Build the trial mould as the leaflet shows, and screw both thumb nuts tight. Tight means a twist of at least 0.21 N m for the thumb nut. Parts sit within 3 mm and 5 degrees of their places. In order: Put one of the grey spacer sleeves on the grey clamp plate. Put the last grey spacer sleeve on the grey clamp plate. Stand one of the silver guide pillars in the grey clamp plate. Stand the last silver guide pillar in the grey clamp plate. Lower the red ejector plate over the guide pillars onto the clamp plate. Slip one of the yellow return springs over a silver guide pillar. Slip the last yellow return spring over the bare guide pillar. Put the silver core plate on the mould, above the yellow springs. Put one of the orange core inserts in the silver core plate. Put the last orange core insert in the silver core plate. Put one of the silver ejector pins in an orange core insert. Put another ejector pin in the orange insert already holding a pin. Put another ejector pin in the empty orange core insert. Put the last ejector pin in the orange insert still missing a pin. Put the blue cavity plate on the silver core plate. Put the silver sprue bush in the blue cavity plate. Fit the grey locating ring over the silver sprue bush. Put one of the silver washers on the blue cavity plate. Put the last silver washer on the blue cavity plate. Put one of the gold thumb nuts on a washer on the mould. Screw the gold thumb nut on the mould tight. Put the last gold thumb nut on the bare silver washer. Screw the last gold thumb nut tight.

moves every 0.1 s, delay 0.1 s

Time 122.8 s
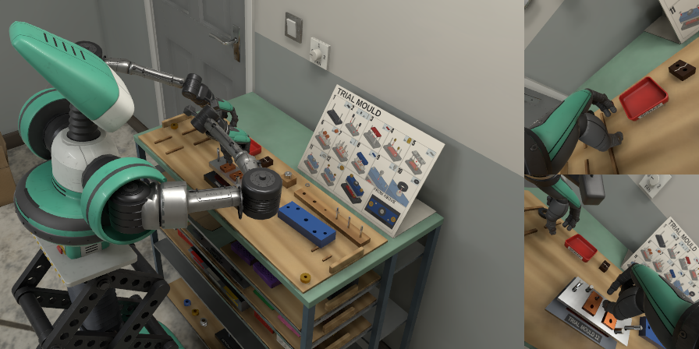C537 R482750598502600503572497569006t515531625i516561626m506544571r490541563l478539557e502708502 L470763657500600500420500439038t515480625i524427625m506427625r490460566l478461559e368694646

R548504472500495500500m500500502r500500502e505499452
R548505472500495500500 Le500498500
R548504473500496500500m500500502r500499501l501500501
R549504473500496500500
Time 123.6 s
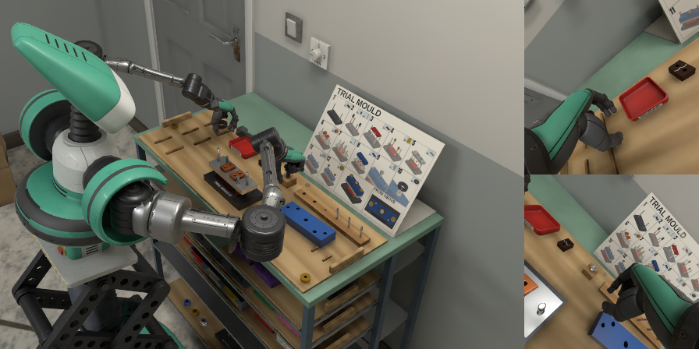C537 R521753576501600502562498578009t515530625i515563626m506544574r490540566l479539560e502709469 L470763657500600500420500439038t515480625i524427625m506427625r490460566l478461559e368694646

R548507472500496500500
R548506473500496500500
R547508473500496500500
R545509475500496500500
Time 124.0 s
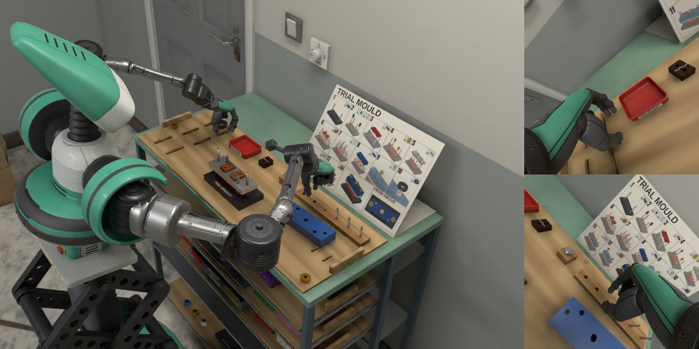C537 R540755565501600502558498582009t515530625i515563626m506544574r490540566l479539560e500709462 L470763657500600500420500439038t515480625i524427625m506427625r490460566l478461559e368693646

R535509480500497499500
R524505486500498499500
R511502493
hold
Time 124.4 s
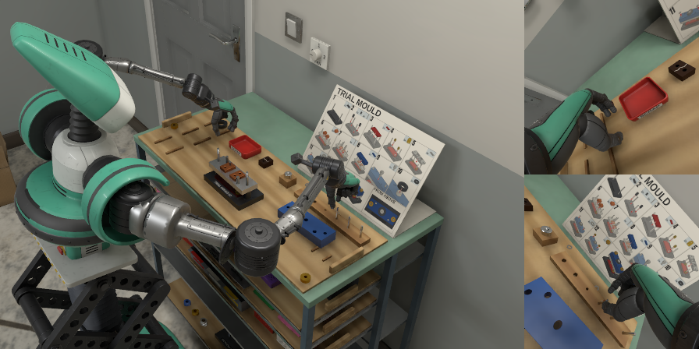C537 R555758556501600502554498584009t515530625i515563626m506544574r490540566l479539560e500710461 L470763657500600500420500439038t515480625i524427625m506427625r490460566l478461559e368693646

hold
hold
R500500500
hold
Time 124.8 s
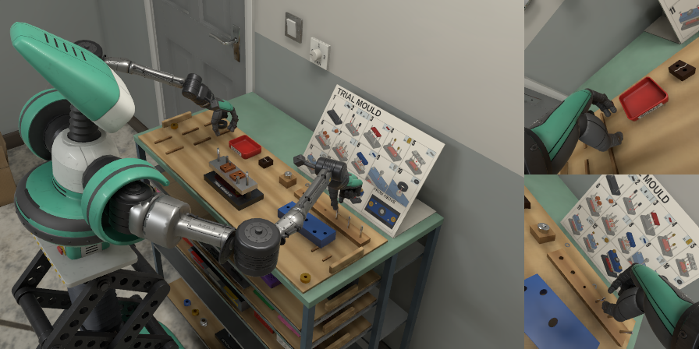C537 R556759556501600502554498584009t515530625i515563626m506544574r490540566l479539560e500710461 L470763657500600500420500439038t515480625i524427625m506427625r490460566l478461559e368693646

hold
R500500500500499500500
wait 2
R500505500
R500511501
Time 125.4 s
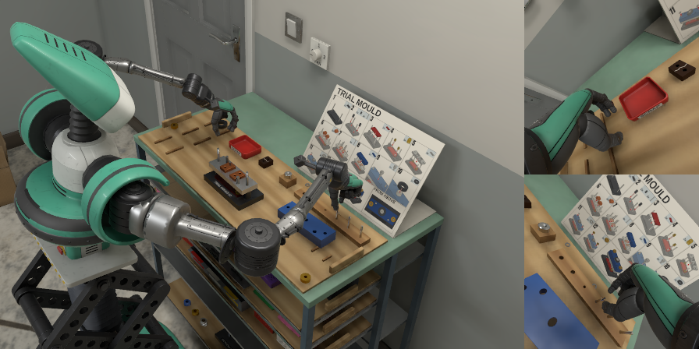C537 R556759556501600502553498585009t515530625i515563626m506544574r490540566l479539560e500710461 L470763657500600500420500439038t515480625i524427625m506427625r490460566l478461559e368693646

R499513501
R500511500500499500500e500499501
R500507500
R500502500500500500500
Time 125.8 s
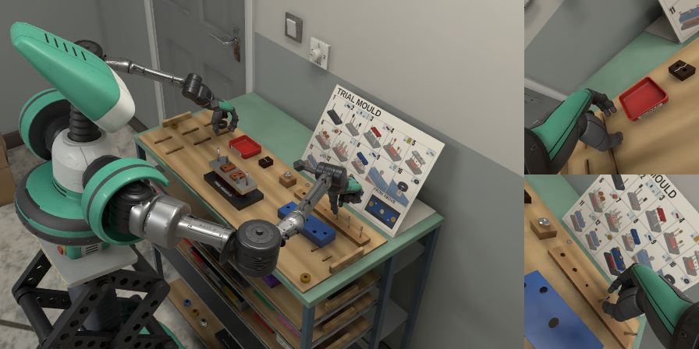C537 R556764556501600502553498585009t515530625i515563626m506544574r490540566l479539560e500711462 L470763657500600500420500439038t515480625i524427625m506427625r490460566l478461559e368693646

hold
hold
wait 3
Rt500506500i501493500
R500499499
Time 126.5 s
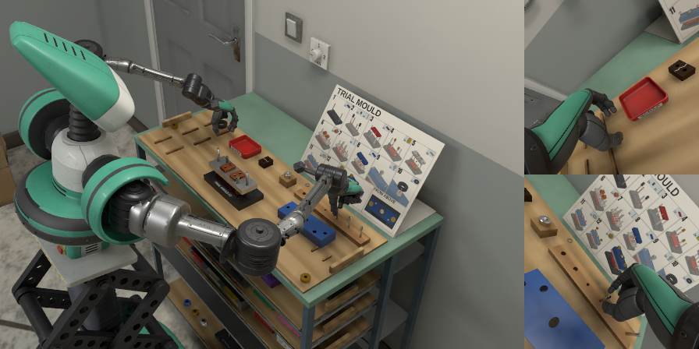C537 R556764556501600502553498585009t515530625i515563626m506544574r490540566l479539560e500711462 L470763657500600500420500439038t515480625i524427625m506427625r490460566l478461559e368693646

Ri501493500
Rt500505500i501493500
Rt500505500i501494499
Rt499505500
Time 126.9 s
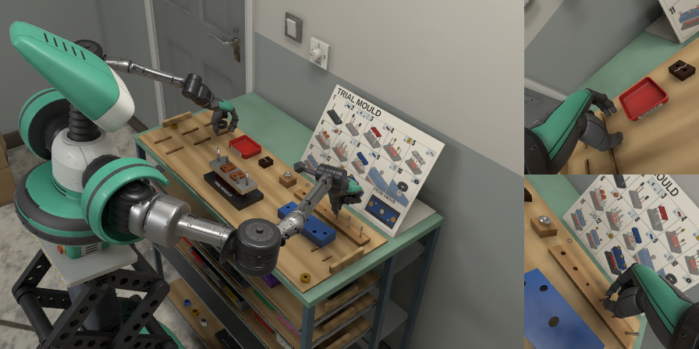C537 R556764556501600502553498585000t516536625i516556626m506544574r490540566l479539560e500711462 L470763657500600500420500439038t515480625i524427625m506427625r490460566l478461559e368693646

R500500500t500504498i501495498m500499499
Rm500499497r500501498l500500498
Rr500500497
Rm500500497l500500497
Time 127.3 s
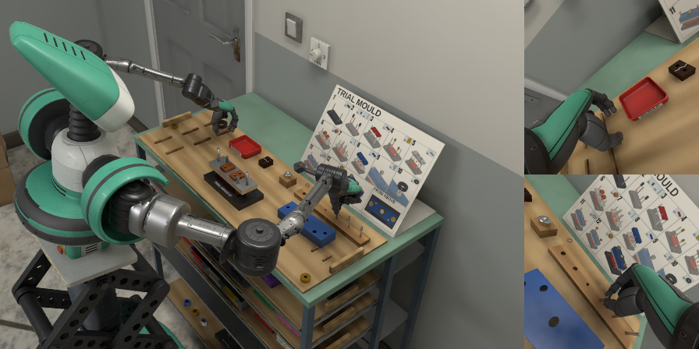C537 R556764556501600502553498585000t515537625i517554626m506543573r490540565l479539559e500711462 L470763657500600500420500439038t515480625i524427625m506427625r490460566l478461559e368693646

Ri500496499r500501498
hold
hold
hold
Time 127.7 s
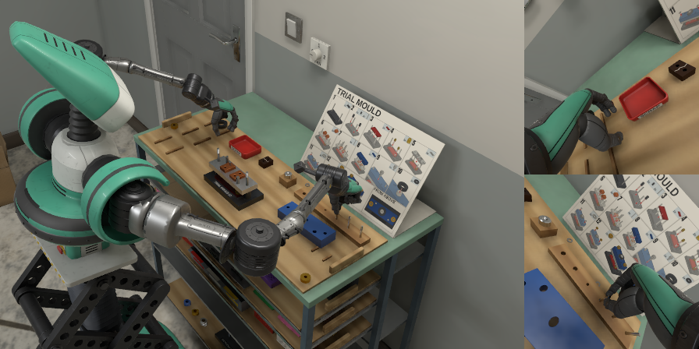C537 R556764556501600502553498585000t515536624i516554626m506543570r490541562l479539556e500711462 L470763657500600500420500439038t515480625i524427625m506427625r490460566l478461559e368693646

hold
hold
R500494500
R500488500
R497479502500499500500
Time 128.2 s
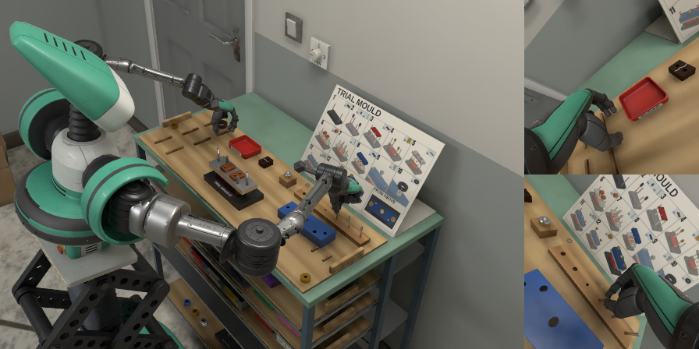C537 R556763556501600502553498585000t515536624i516554626m506543570r490541562l479539556e500710462 L470763657500600500420500439038t515480625i524427625m506427625r490460566l478461559e368693646

R491474504500498500500
R478476511500495500500
R464482518500492500500
R455487523500489501500t502504499m500500499r500500499l500501499
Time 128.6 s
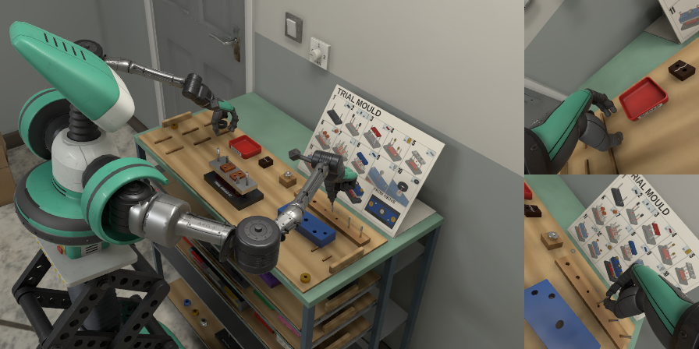C537 R551754559501600502549498587000t515536624i516554626m506543570r490541562l479539556e500708461 L470763657500600500420500439038t515480625i524427625m506427625r490460566l478461559e368693646

R452488525500488500500
R451489525500488500500e503496508
R452490525500489500500e504495511
R452490525500489501500e504496513
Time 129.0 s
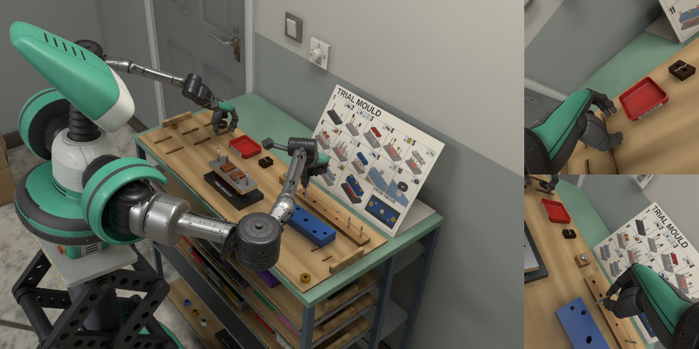C537 R531749569501600502534498594000t516536624i516554626m506543570r490541561l478540555e500707463 L470763657500600500420500439038t515480625i524427625m506427625r490460566l478461559e368693646

R452490525499488501500
R452488525500488501500
R451490525500488500500
R451490525500488500500
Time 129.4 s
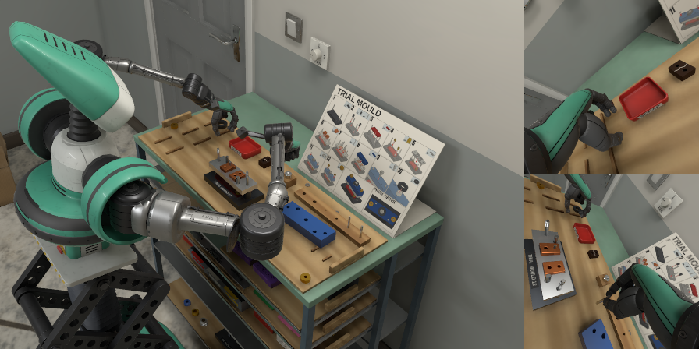C537 R512745579500600502518498598000t516536624i516554626m506543570r490541561l478540555e502706469 L470763657500600500420500439038t515480625i524427625m506427625r490460566l478461559e368693646

R452490525500489500500e504495525
R452490524500489501500e503494528
R452492524500489500500e502496530
R454495523500489500500e501498530
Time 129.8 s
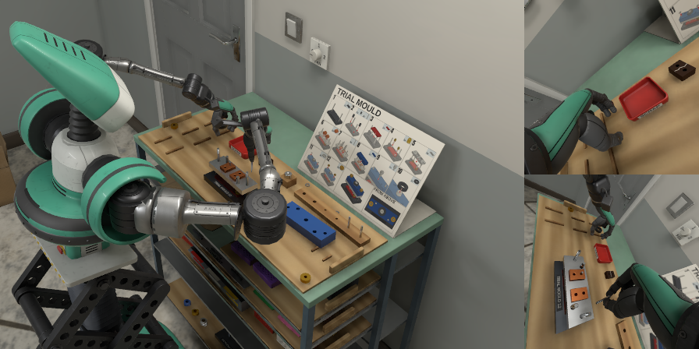C537 R492741589500600501502499600000t516536624i516554626m506543570r490541561l478540555e504705479 L470763657500600500420500439038t515480625i524427625m506427625r490460566l478461559e368693646

R458498521501490500500e500499528
R467501517500492501500
R476503512500494501500
R487503507
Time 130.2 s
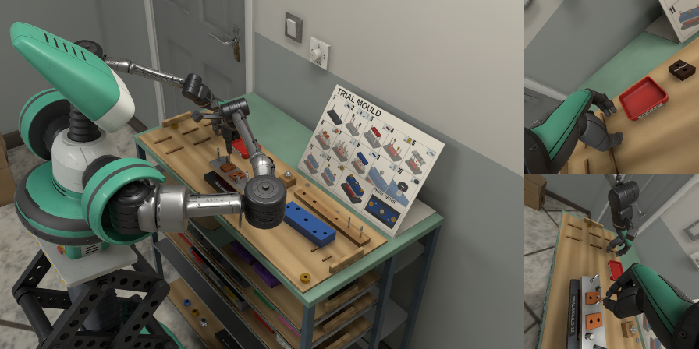C537 R476741598500600501489499599000t516536624i516554626m506543570r490541561l478540555e504704491 L470763657500600500420500439038t515480625i524427625m506427625r490460566l478461559e368693646

R493504503501498500500
hold
hold
hold
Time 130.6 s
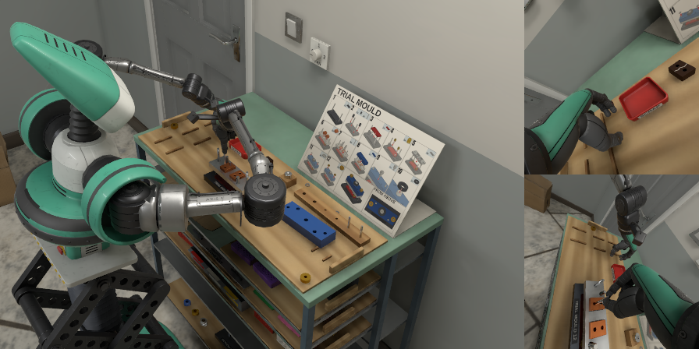C537 R474742599500600502486498599000t516536624i516554626m506543570r490541561l478540555e504705494 L470763657500600500420500439038t515480625i524427625m506427625r490460566l478461559e368693646

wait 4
R500501500501500500500
R500503499503500500500
R500505497504500501500
R499505496505500501500
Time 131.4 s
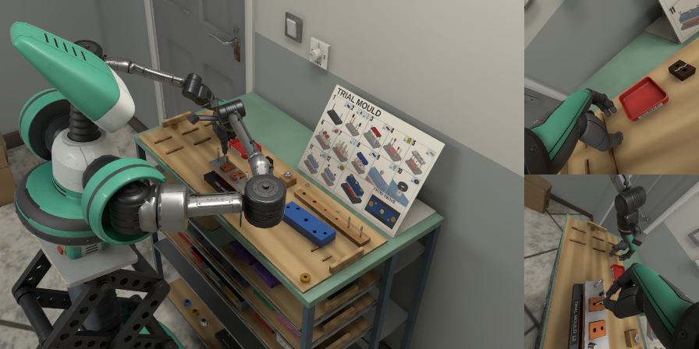C537 R474742599500600503486497599000t516536624i516554626m506543570r490541561l478540555e504706493 L470763657500600500420500439038t515480625i524427625m506427625r490460566l478461559e368693646

R499505497
R500504499
R501504501
hold
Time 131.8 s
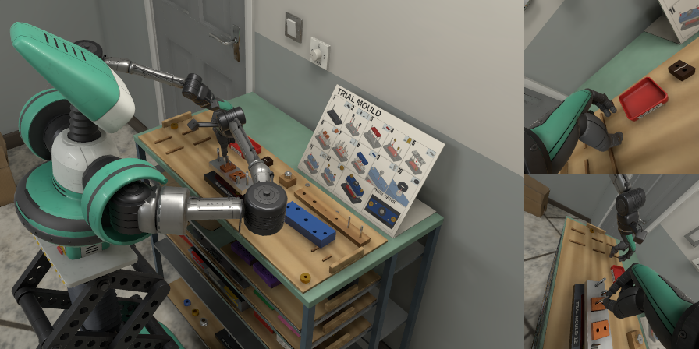C537 R473745598499600508486492599000t516536624i516554626m506543570r490541561l478540555e504708490 L470763657500600500420500439038t515480625i524427625m506427625r490460566l478461559e368693646

R500502500
hold
R499502499
R499502500
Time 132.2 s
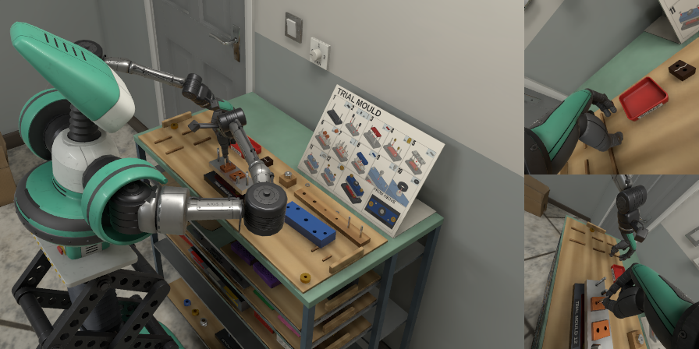C537 R474746598499600508486492599000t516536624i516554626m506543570r490541561l478540555e504708490 L470763657500600500420500439038t515480625i524427625m506427625r490460566l478461559e368693646

R500502500
R500503500
hold
hold
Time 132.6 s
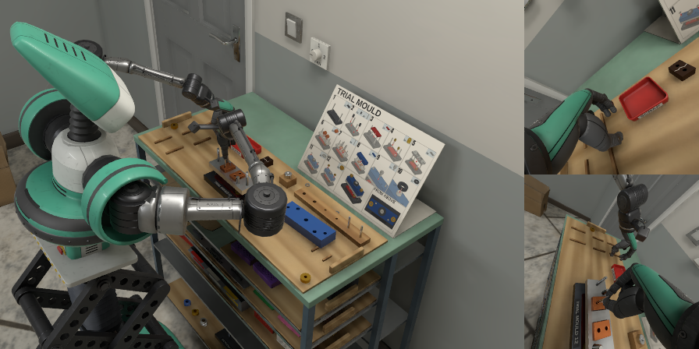C537 R474747598499600508486492599000t516536624i516554626m506543570r490541561l478540555e504709490 L470763657500600500420500439038t515480625i524427625m506427625r490460566l478461559e368693646

hold
R500507500
R500514500
R500519499
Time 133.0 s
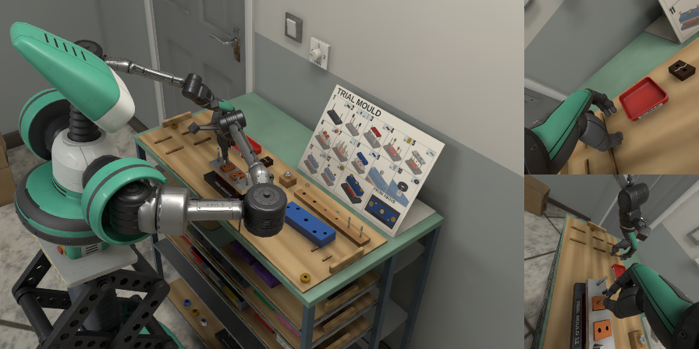C537 R474748598499600508486492599000t516536624i516554626m506543570r490541561l478540555e504709490 L470763657500600500420500439038t515480625i524427625m506427625r490460566l478461559e368693646

R500518499501500500500
R499513499
R499508500t500504499
R500503500
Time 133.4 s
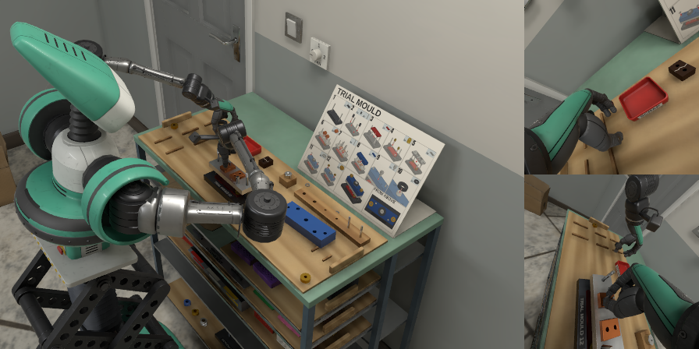C537 R473755598499600509486491599000t516536624i516554626m506543570r490541561l478540555e504713489 L470763657500600500420500439038t515480625i524427625m506427625r490460566l478461559e368693646

R500501500
hold
hold
R500500500500502500500t500502499i500498499
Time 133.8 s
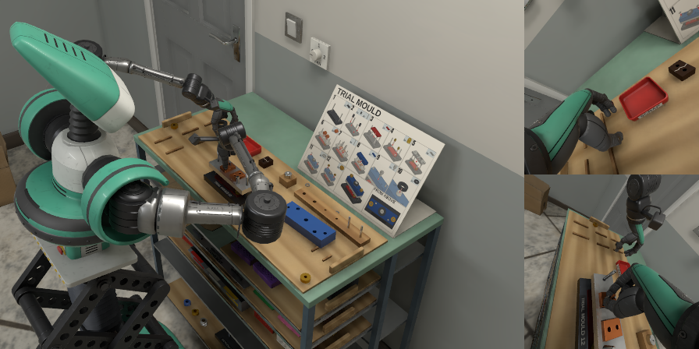C537 R473756598499600509486491599000t515536624i516554626m506543570r490541561l478540555e503713489 L470763657500600500420500439038t515480625i524427625m506427625r490460566l478461559e368693646

Rt500499500i500499500
Ri500501500
R500499500500499500500t500498500i500502500
R500494500500498500500t500497500e501493499
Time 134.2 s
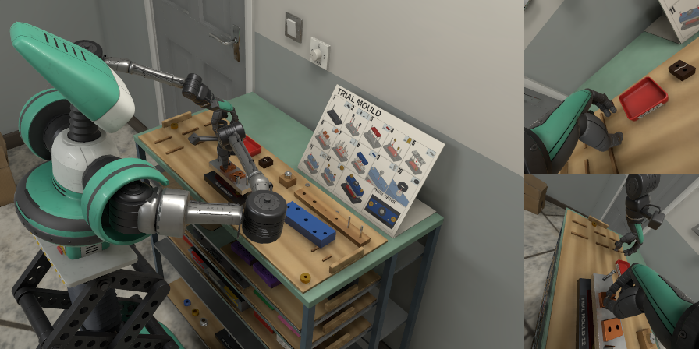C537 R473756598499600509488491599000t515536624i516555626m506543569r490541561l478540555e503713489 L470763657500600500420500439038t515480625i524427625m506427625r490460566l478461559e368693646

R502487499500499500500t500496500i499503500e501491499
R512479493500503500500t500493500i499509499m500500502r500500502l500500501
R524474486499508500500t500496500l500500502
R537477478499512500500i499506499m500500502
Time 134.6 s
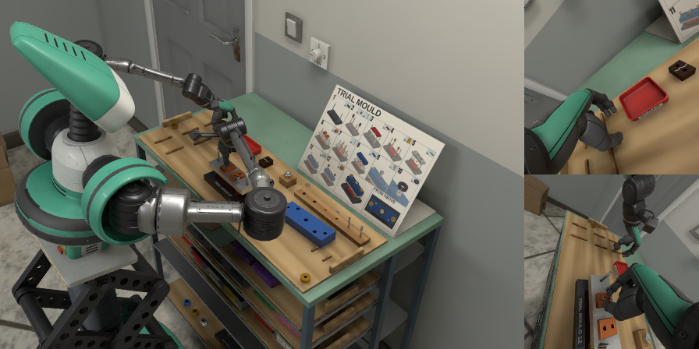C537 R475751597499600509488491599004t515532624i516558626m506543570r490541562l478540556e504710488 L470763657500600500420500439038t515480625i524427625m506427625r490460566l478461559e368693646

R544484474499514500500i500502500m500500502r500500502l500500502
R548493472499514500500m500500502
R549499472499515500500m500500502r500500502e496495469
R549505472498515500500r500499501l500499501
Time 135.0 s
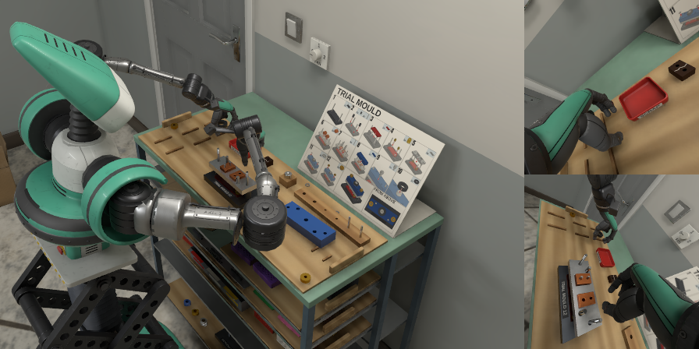C537 R492744587500600508506492599009t515529624i515564625m507543573r490541564l478540558e503707476 L470763657500600500420500439038t515480625i524427625m506427625r490460566l478461559e368693646

R549508472498515500500r500499501
R549510472499515500500
R549511472499515500500l501500501
R549510472499515500500
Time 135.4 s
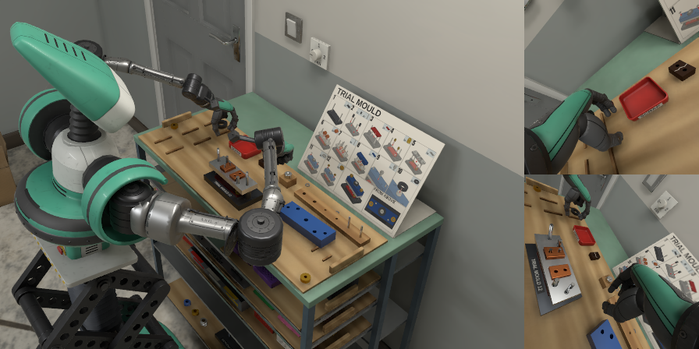C537 R512747576501600506527494596010t515529624i516564625m507543574r490540566l478539559e501707465 L470763657500600500420500439038t515480625i524427625m506427625r490460566l478461559e368693646

R548510472499515500500
R548510472499515500500e495498487
R549511472499515500500e496497490
R549510472499515500500
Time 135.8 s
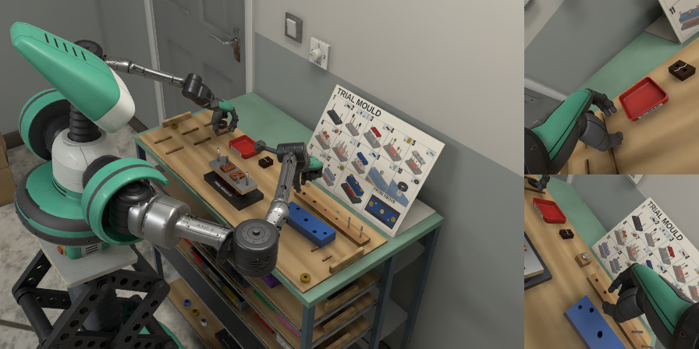C537 R532752564502600504547495588010t515529624i516564625m507543574r490540566l479539560e498708458 L470763657500600500420500439038t515480625i524427625m506427625r490460566l478461559e368693646

R548511472499515500500
R548510473499515500500
R545510474499514500500
R536507479499511500500
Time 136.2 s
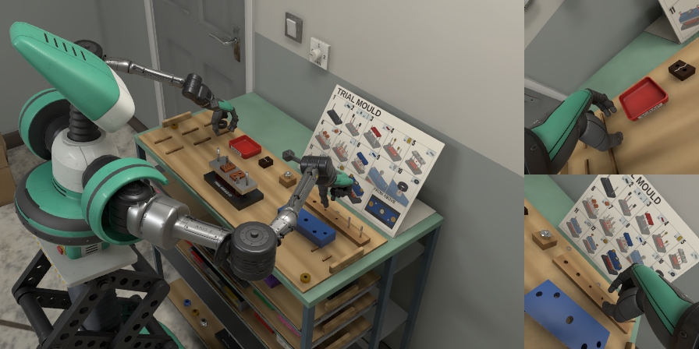C537 R552756553502600502564497576010t515529624i516564625m507543574r490540566l479539560e498708456 L470763657500600500420500439038t515480625i524427625m506427625r490460566l478461559e368693646

R525505486499508500500
R513502493
hold
hold
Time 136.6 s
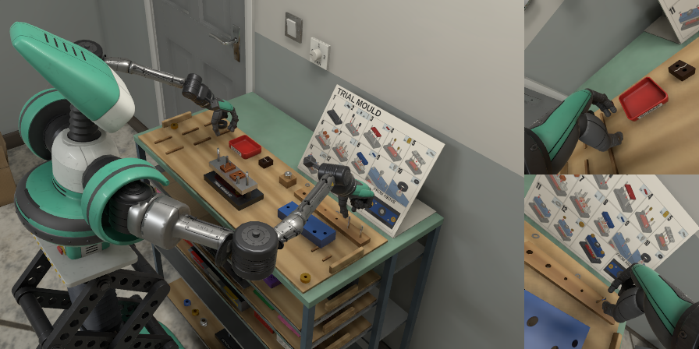C537 R563759546501600501573498568010t515529624i516564625m507543574r490540566l479539560e498709458 L470763657500600500420500439038t515480625i524427625m506427625r490460566l478461559e368693646

hold
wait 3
R500505500
R500511500
R500514500
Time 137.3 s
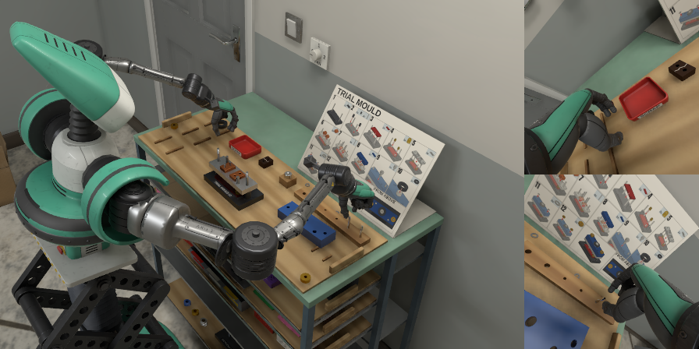C537 R563759546502600501573498568010t515529624i516564625m507543574r490540566l479539560e498709458 L470763657500600500420500439038t515480625i524427625m506427625r490460566l478461559e368693646

R500512501
R500507501
R500503500
hold
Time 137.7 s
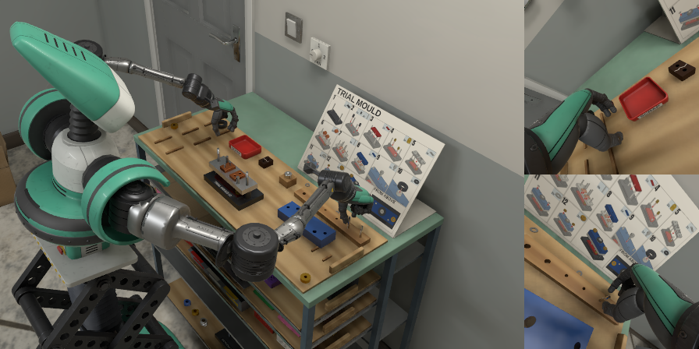C537 R564764546501600501573498568010t515529624i516564625m507543574r490540566l479539560e498710458 L470763657500600500420500439038t515480625i524427625m506427625r490460566l478461559e368693646

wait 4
Rt500504500i500497500
hold
Ri500496500
Rt500503500i500496500
